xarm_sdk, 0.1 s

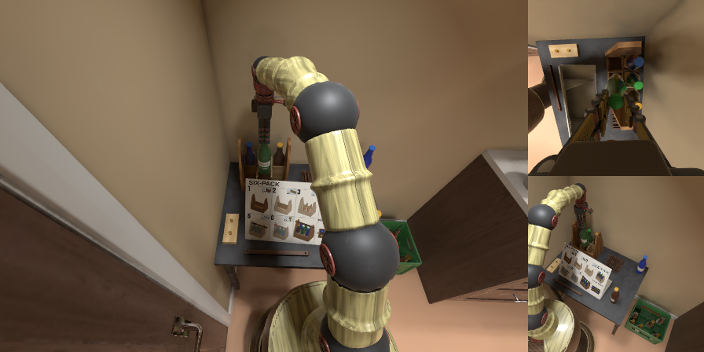R 741 51 1117, 0 0 -100, 98 -21 0, 28. Base. Camera 55 179 1764, 59 -11 -80, -18 -98 0
arm.set_servo_cartesian([741.0, 51.2, 1116.9, 179.9, -0.2, 78.1])
arm.set_gripper_position(183)
base.move(0.0, 0.0, 0.0)

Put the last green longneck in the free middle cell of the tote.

arm.set_servo_cartesian([741.1, 51.6, 1114.2, 179.9, -0.2, 78.1])
arm.set_gripper_position(0)
base.move(-0.1, 0.0, 0.0)
